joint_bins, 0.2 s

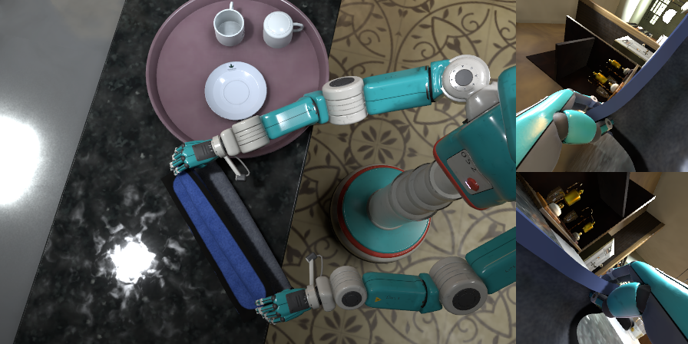R joints 65 30 -25 44 19 -23 18, 574 -308 1064, 66 -14 -74, 72 -16 67, 1, tips 11 28 80, 14 39 83, 3 39 83, -8 33 80, -18 35 72. L joints 70 7 -56 53 2 -25 51, 568 -2 1064, 67 -20 -71, -68 20 -70, 1, tips 10 -29 81, 14 -40 83, 2 -40 83, -8 -33 80, -19 -34 72. Torso joints 416. Camera 544 -55 1995, -11 -18 -98, -85 52 0

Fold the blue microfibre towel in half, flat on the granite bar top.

142 117 114 81 145 162 113 0 128 128 128 128 128 128 128 128 128 128 128 128 128 128 128 122 116 139 103 105 147 135 0 128 128 128 128 128 128 128 128 128 128 128 128 128 128 128 128
